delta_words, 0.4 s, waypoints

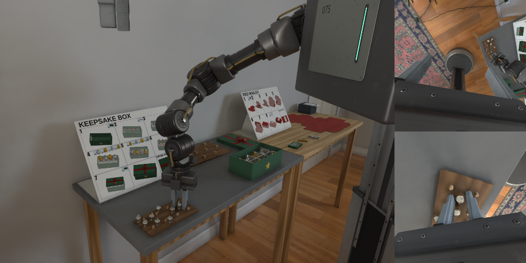R -47 524 806, 0 100 0, 96 0 -27, 24. L -126 -27 459, -1 100 0, -8 0 100, 110. Base. Camera 546, 1 31 95, 100 -3 0

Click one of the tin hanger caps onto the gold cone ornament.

R right 0 tipaway 0 close 24 L away 1 tipaway 0 B500501500
